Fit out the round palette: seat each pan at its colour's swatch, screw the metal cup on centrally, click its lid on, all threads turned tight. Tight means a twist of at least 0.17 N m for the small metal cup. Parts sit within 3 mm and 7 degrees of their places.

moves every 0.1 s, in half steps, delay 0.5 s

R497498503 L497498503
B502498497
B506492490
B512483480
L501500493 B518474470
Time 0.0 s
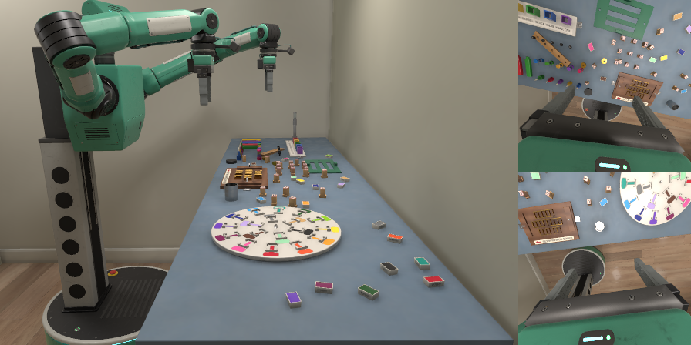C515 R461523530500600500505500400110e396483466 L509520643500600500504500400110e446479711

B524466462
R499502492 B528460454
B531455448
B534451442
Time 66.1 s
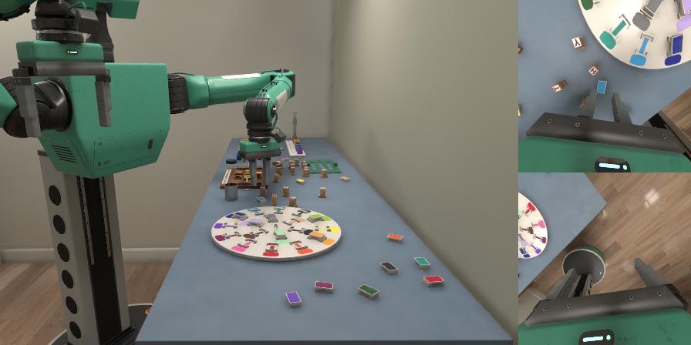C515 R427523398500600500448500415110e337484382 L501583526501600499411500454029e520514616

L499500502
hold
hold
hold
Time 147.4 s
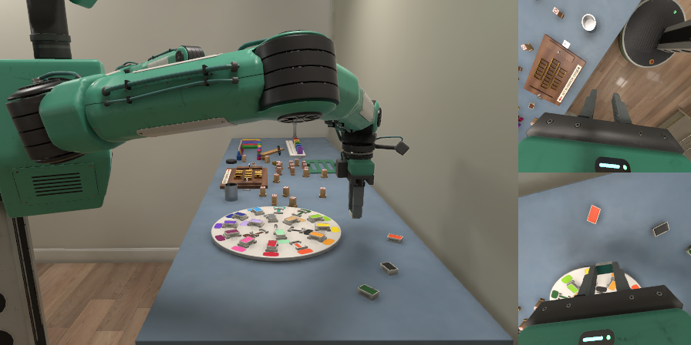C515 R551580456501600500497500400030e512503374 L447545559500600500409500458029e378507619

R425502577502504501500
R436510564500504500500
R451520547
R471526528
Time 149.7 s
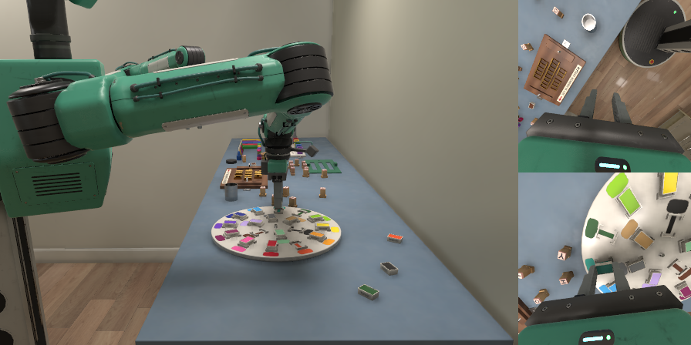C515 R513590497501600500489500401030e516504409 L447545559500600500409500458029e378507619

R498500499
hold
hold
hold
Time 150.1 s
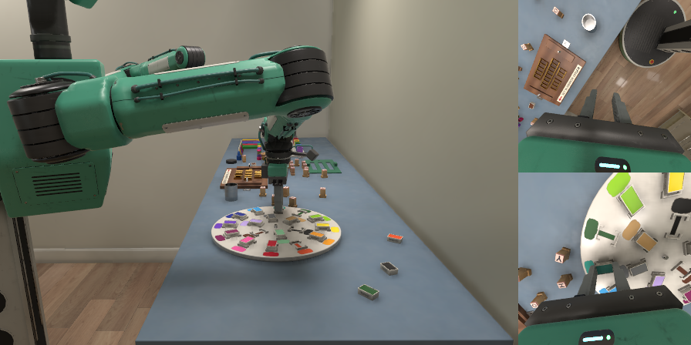C515 R513592497501600500490500401031e516505410 L447545559500600500409500458029e378507619

R497486497
R501470496500502500489
R512456489500506500500
R528450477500508500500
R557462459502512501500e499484459
R581480443502518501500e499494449
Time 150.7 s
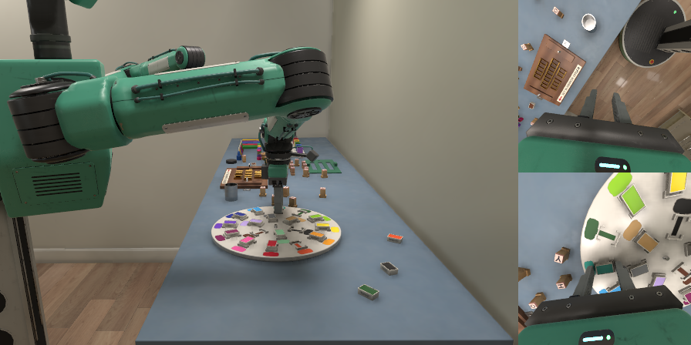C515 R513593497501600500490500400041e516506410 L447545559500600500409500458029e378507619

R595492437500520500500e499504449
R598498434500520500500e498508453
R596498432500520500500
R597498431498520499500
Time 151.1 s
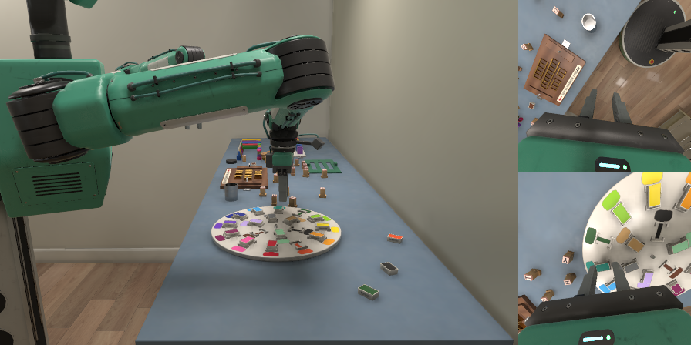C515 R518583494501600500485500401030e515502406 L447545559500600500409500458029e378507619

R599498432498520499500
R596498435501520498500
R592498437501520498500
R587500440498518499500
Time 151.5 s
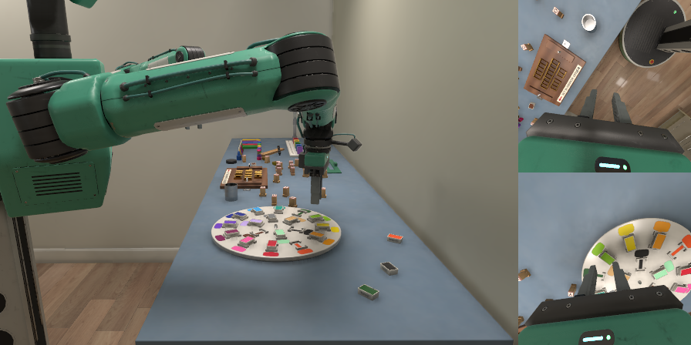C515 R539582480500600500470500404030e515501395 L447545559500600500409500458029e378507619

R574502448498514499500
R557506459501512498500
R536510473501510498500
R522514484498506499500
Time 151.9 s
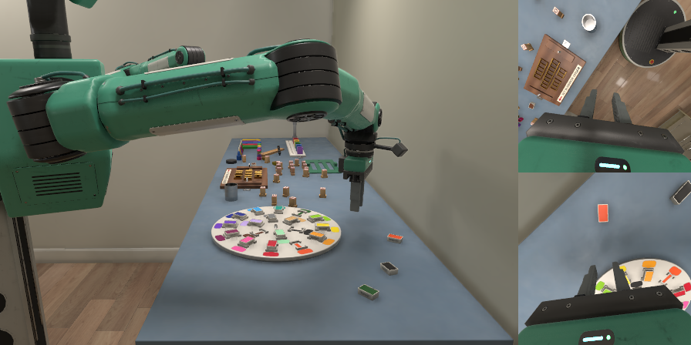C515 R561582465500600501456500410030e515504388 L447545559500600500409500458029e378507619

R509514492e504506517
R500514497
R497510500
R497506500
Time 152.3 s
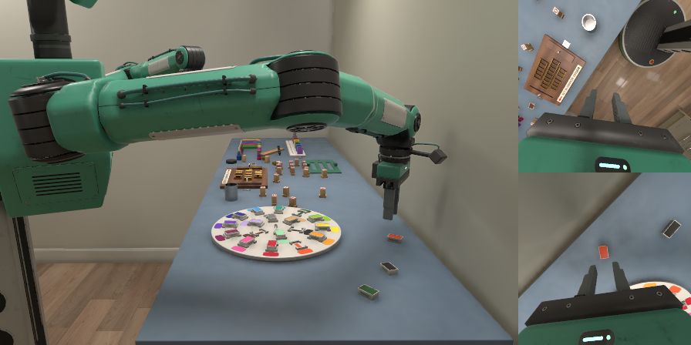C515 R576583455500600501446500416030e515508387 L447545559500600500409500458029e378507619

R498502499
hold
hold
hold
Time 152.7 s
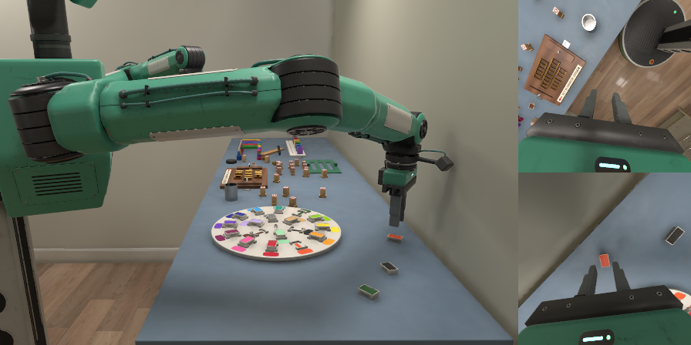C515 R578587454500600500445500416030e516509388 L447545559500600500409500458029e378507619

R497512497
R497526497
R498530499
R500526500
R497520500
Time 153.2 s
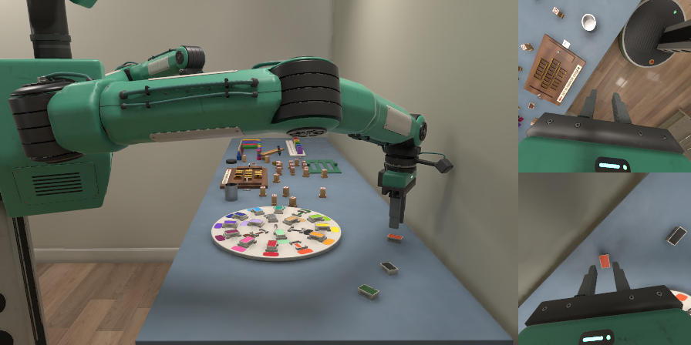C515 R578588454500600500445500416030e516510388 L447545559500600500409500458029e378507619

R497514497
hold
R498500499
R498498499501500498484
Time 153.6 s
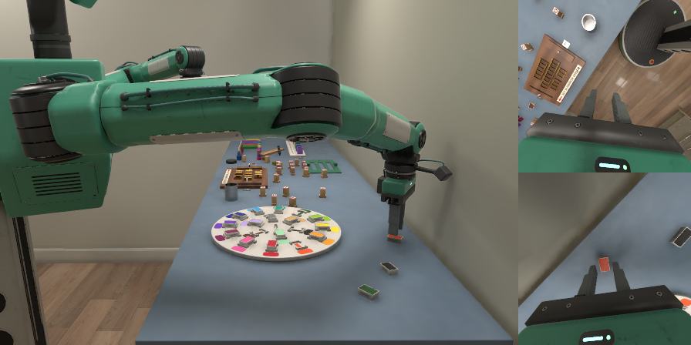C515 R578592454500600500445500416030e516513389 L447545559500600500409500458029e378507619

R498498499
hold
hold
R497498500500500500493
